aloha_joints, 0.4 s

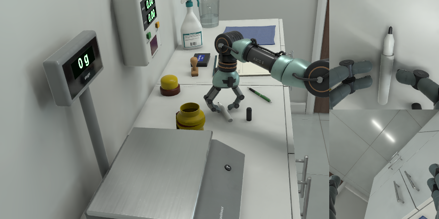R joints 57 0 59 0 -116 -90, 657 -237 144, 0 0 -100, 0 100 0, 126, tips 0 -75 146, 12 74 147, -12 74 147. L joints 41 21 59 7 -100 60, 596 460 12, -2 15 -99, -29 -95 -14, 30, tips 0 24 130, 12 -23 131, -12 -23 131. Torso joints 749. Camera -213 1089 653, 77 -38 -52, -51 -85 -12
[0.717, 0.374, 1.022, 0.130, -1.748, 1.049, 0.24, 0.000, 0.024, 0.130, 0.012, -0.023, 0.131, -0.012, -0.023, 0.131, 1.000, -0.001, 1.024, -0.002, -2.021, -1.571, 1.00, 0.000, -0.075, 0.146, 0.012, 0.074, 0.147, -0.012, 0.074, 0.147, 0.749]

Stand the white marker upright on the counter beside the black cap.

[0.883, 0.315, 0.731, -0.047, -1.781, 0.984, 0.24, 0.000, 0.024, 0.130, 0.012, -0.023, 0.131, -0.012, -0.024, 0.131, 0.999, -0.001, 1.026, -0.002, -2.023, -1.571, 1.00, 0.000, -0.075, 0.146, 0.012, 0.074, 0.147, -0.012, 0.074, 0.147, 0.749]
